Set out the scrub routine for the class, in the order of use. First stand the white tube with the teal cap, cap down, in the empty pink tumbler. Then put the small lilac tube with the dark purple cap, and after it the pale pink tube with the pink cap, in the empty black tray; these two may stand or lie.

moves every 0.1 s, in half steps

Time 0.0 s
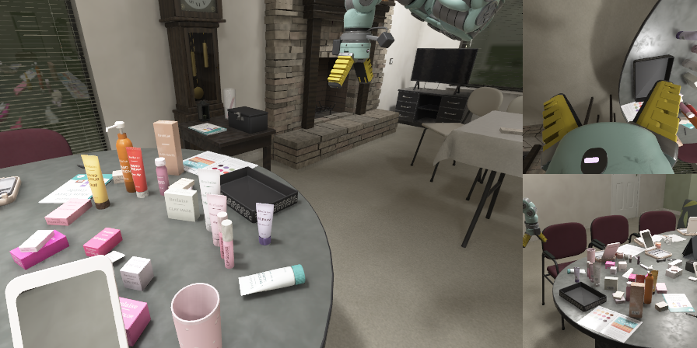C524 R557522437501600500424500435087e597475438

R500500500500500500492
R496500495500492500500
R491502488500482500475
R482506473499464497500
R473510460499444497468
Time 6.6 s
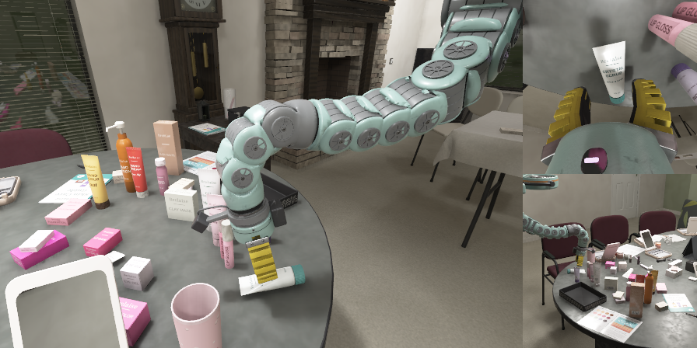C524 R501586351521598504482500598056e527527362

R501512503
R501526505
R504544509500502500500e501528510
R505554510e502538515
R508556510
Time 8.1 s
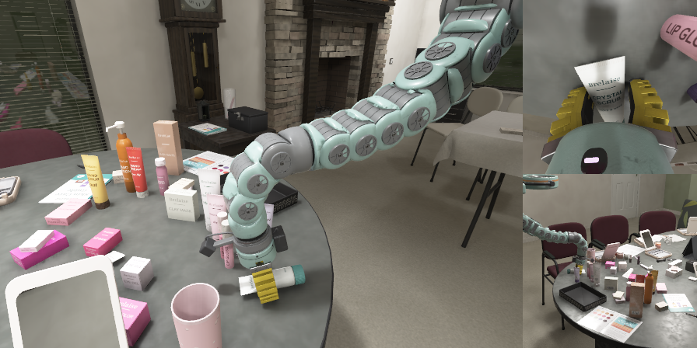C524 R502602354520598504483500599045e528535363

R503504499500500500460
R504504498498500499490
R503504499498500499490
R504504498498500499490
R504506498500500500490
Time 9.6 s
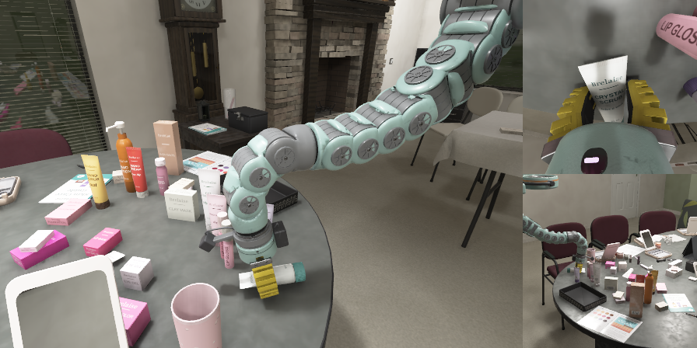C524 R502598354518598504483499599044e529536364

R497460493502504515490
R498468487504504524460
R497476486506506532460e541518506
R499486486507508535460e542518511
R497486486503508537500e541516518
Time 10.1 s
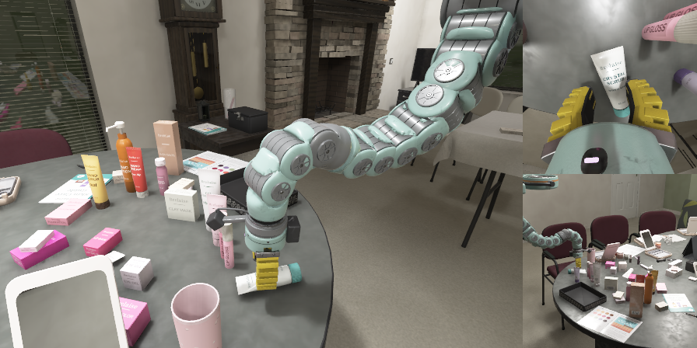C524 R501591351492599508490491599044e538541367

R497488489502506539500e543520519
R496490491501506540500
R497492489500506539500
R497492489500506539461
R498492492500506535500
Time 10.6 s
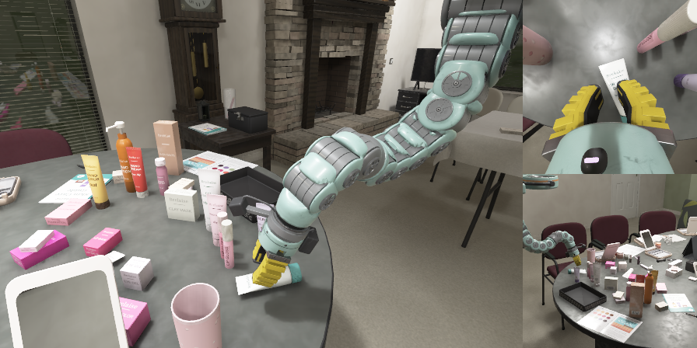C524 R501588348459591509498489599018e550547371

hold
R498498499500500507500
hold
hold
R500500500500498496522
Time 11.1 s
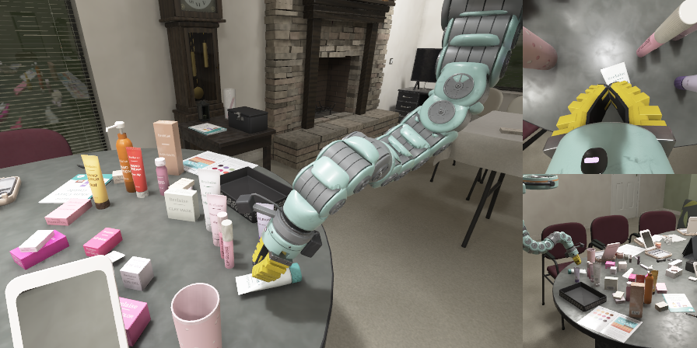C524 R501587348454588510500489599000e552548372

R500500500500498488540
R499498502499496478540
R500496504499494471540
R498494508499492467540
R500494512498492464540
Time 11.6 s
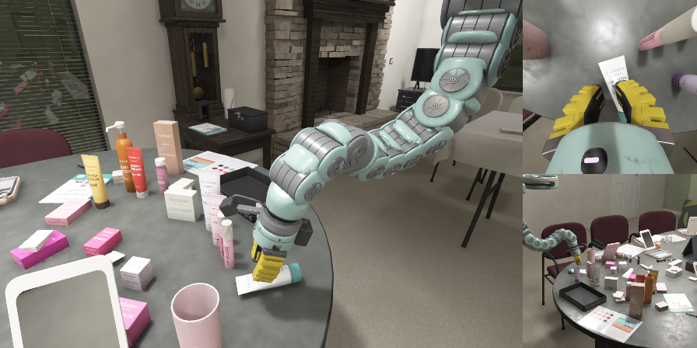C524 R501587349476597507492490599022e546544370

R500490512498492464537e452462499
R500490512499492462500e451456496
R498488511499492462500
R500490512497492463500
R500494512496494467500
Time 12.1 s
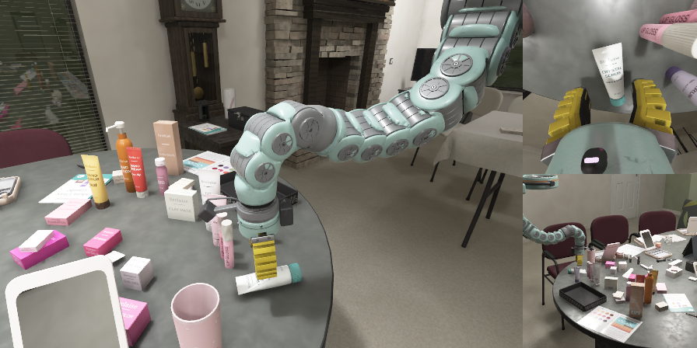C524 R500585352509600505482497598056e533533368

R502500513498494473500
R504506509499496483500
R501508505499498490500e488498497
R500506504
hold
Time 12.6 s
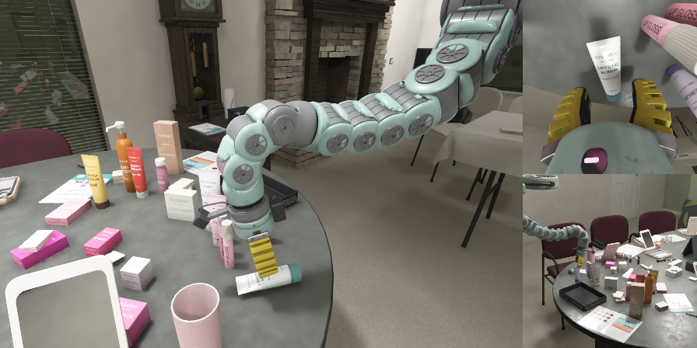C524 R501586354521598504480500598057e528529365

R500500500
hold
R500502500
R500512500
R502524501
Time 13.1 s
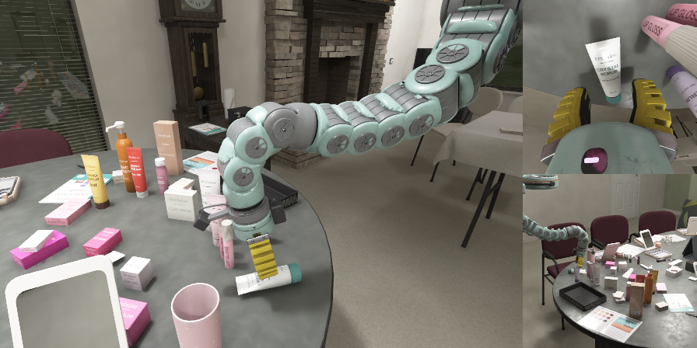C524 R501588354521598504480500598057e528530365

R503540502501502503500
R505554503501504503500e505532503
R507556504500504500500e502530504
R505546503e500522504
R500530500
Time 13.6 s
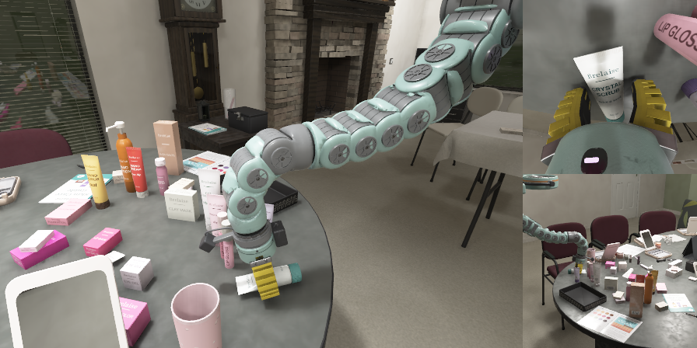C524 R502600355521598504482500598057e528535365

R502516501
R502508501
hold
hold
R498500499499500502460
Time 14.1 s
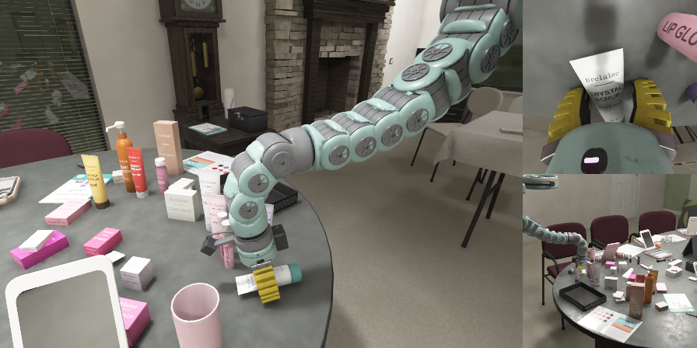C524 R502602355520598504482500598057e528536365

R500500500500500500460
R500500500500500500460
hold
R500500500500500500460
R501502498500500500460
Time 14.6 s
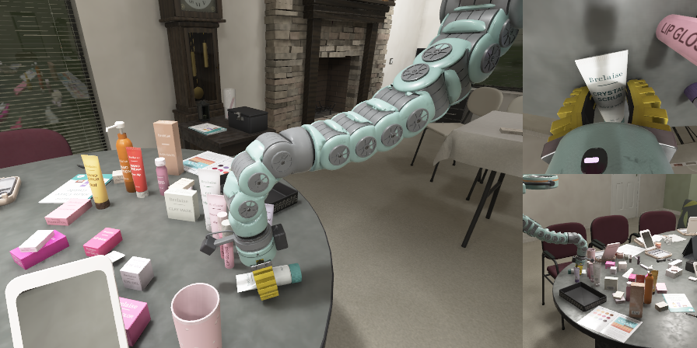C524 R502602355520598504482500598042e528536365

R501502498500500500490
R503502499500500500490
R503502499500500500490
hold
hold
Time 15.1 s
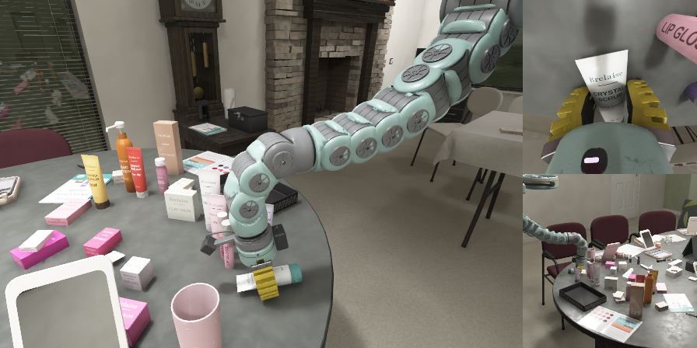C524 R502601355520598504482500598041e528537365

hold
hold
hold
R501490498
R501476498501500503500
R498462496501502510500
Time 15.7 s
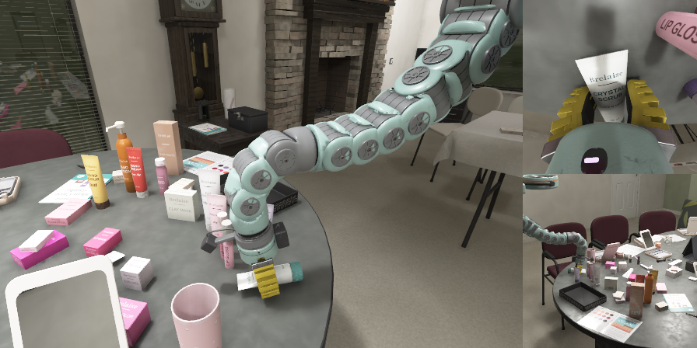C524 R502599355519598504482500598041e530537365

R495460492504504516500
R496468488504506524500
R495478485506508532500
R497486486504508535500e547526503
R497490486503508537500e547526507
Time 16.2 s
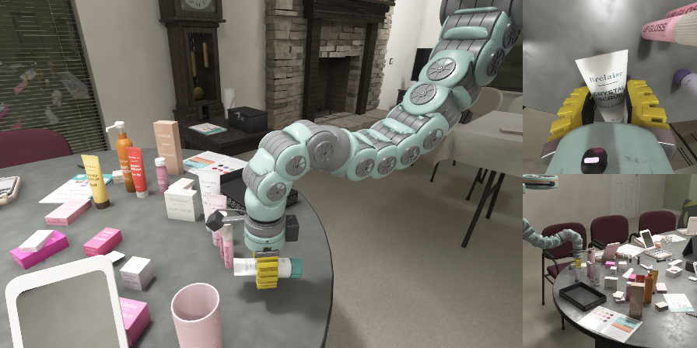C524 R501591352495600507488493599041e540542366

R495490490502508539500
R496492491502506539500
R496490491500506539500
R496492491501506538500
R496492491501506538500
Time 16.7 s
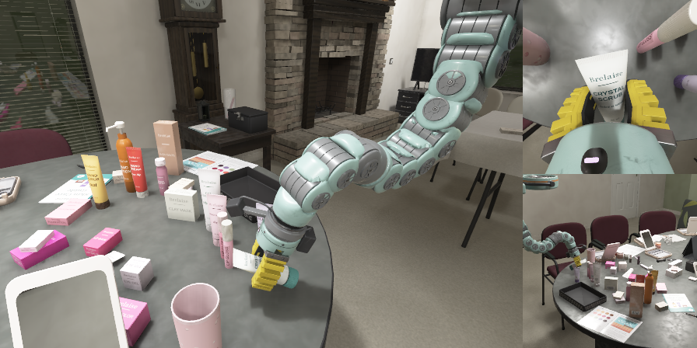C524 R500589349461592509498489599041e552549368

R496492491500506539500
R498492492500506539500
R496492491501506540500
R496490491501506540500
R496490491500506539500
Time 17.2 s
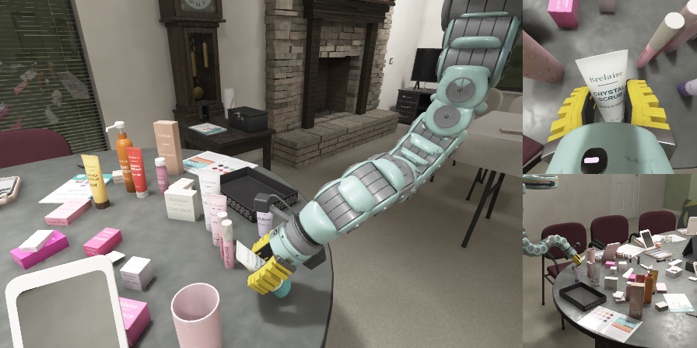C524 R499587347434574512507490599041e563555369

R498492492501508538500
R496490491501506538500e532522489
R500492493501506538500
R500494493500506539500
R499494495498504538500
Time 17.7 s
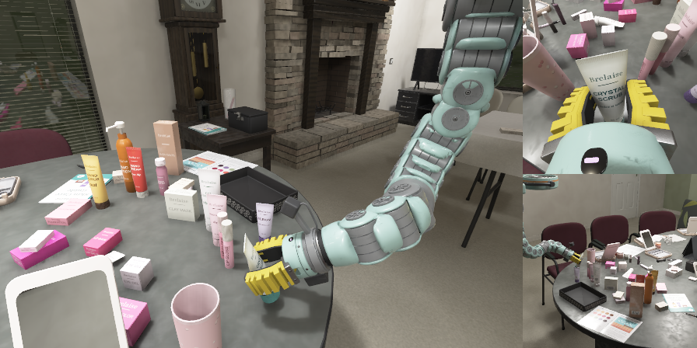C524 R499585344413547517516494599041e570561367

R499496497499502537500
R500500500497502536500
R500508500498502531500
R500518500498500522500
R501522498497500512500
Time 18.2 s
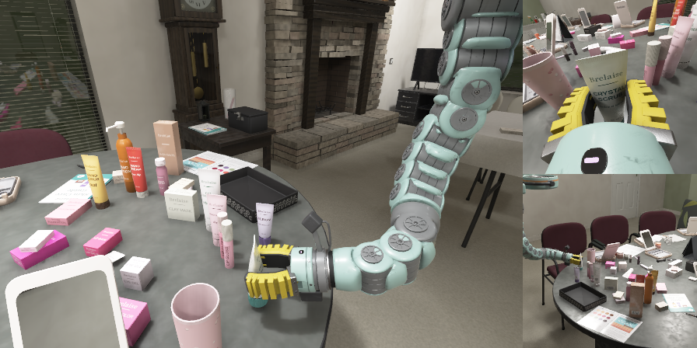C524 R498585344403518518518501598041e572565366

R503518499
R501512498500500500523
R500512500
hold
R502506501498500499500
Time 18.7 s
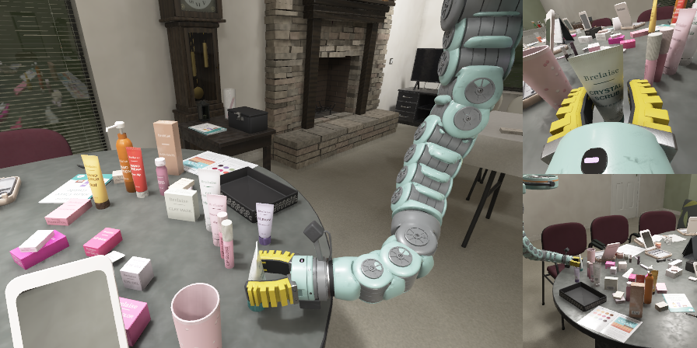C524 R498589344403514518518502598051e573566364

R500500500
hold
hold
hold
R499490502499498497500e506500506
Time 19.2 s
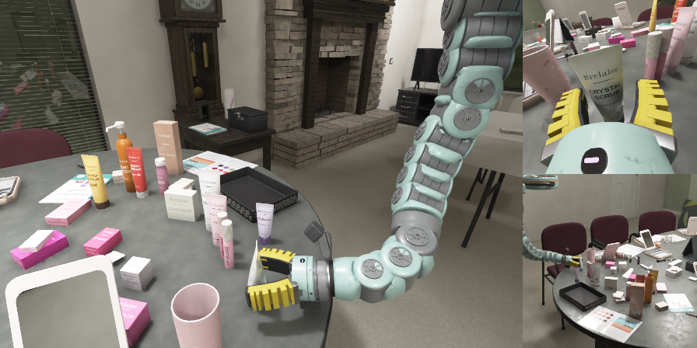C524 R498589344403515517518502598063e573566364

R497478501500496496500
R495460501500490493500
R494448499499486490500
R492446502500482488500
R493452500498480487500
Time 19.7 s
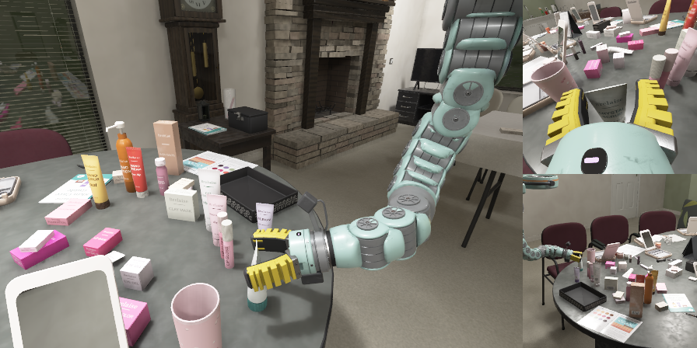C524 R497577344403524506507502600063e573563372

R494464499499482490500
R497478498500486493500
R498490499
hold
hold
R500498500500500500479
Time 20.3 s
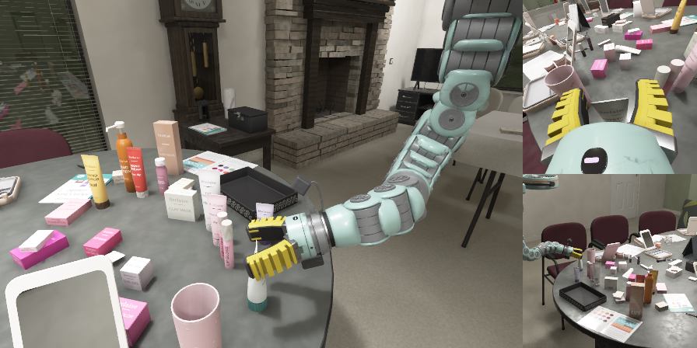C524 R497573343404528498499502600063e572561376

hold
hold
hold
R500500500
hold
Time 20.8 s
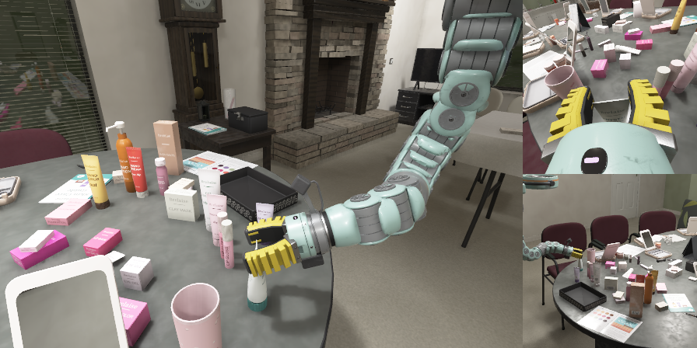C524 R497573343404528498499502600048e572561376

hold
R500500500500500500493
hold
hold
hold
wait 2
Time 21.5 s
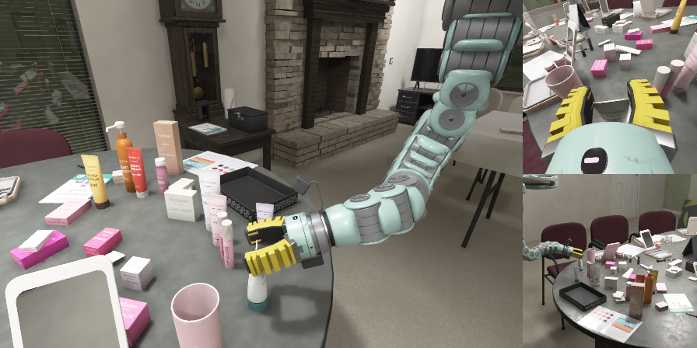C524 R497573343404528498499502600048e572561376

R500486500
R500468500
R497442498500498500500
R494422494499496502500
R488406486499494502500
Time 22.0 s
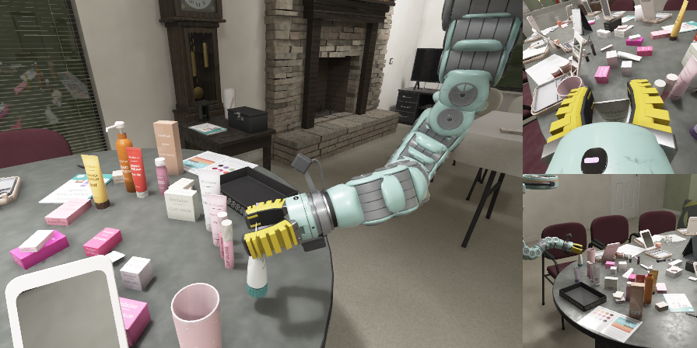C524 R497562343404528496497503600048e570557377

R481404477500492500500
R470406461500490500500
R461416449502488501500
R452430436501488503500
R448448431499488502500
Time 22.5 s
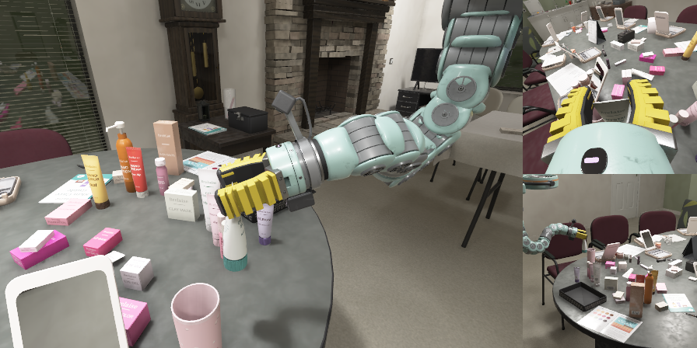C524 R488539332405528488488502599048e557545368

R452474432498490499500
R458494438500490500500
R473510456500492500500
R486516477
R496512491
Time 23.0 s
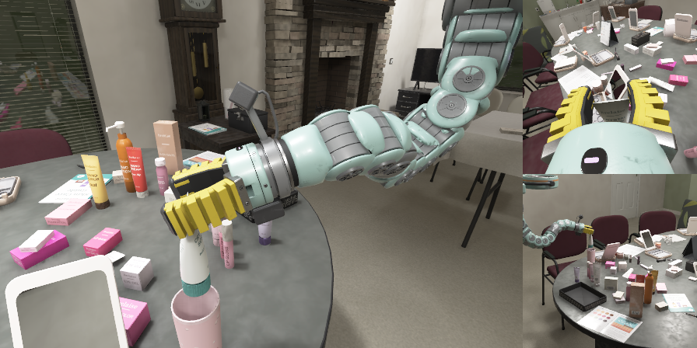C524 R478537318406527481481502598048e550541357

hold
hold
hold
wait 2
R500510500
R500524500
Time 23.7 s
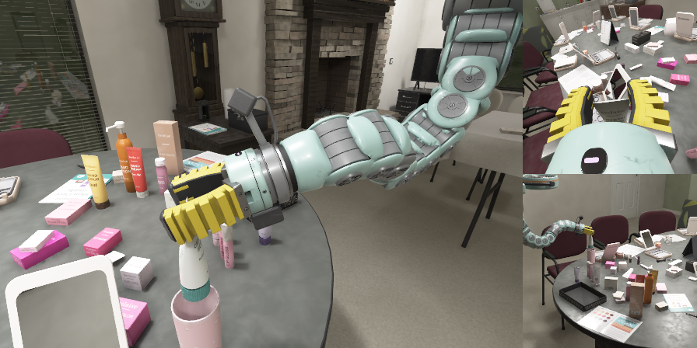C524 R478539318406528481481502598048e550541357

R500544500
R498558499
R499570502
R499574502
R500570500
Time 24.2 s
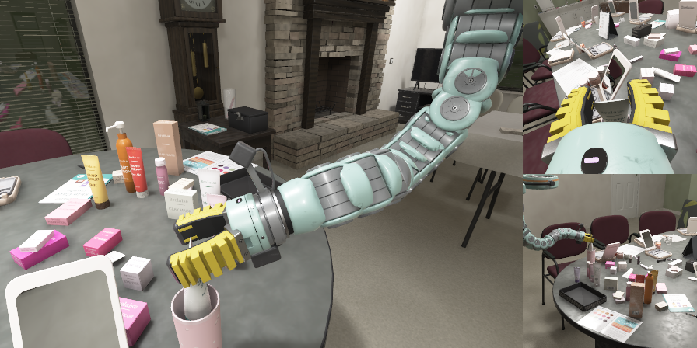C524 R477554318406527481481502598048e554548358

R500564500
R502550501
R502538501
R500522500
R500514500500500500512
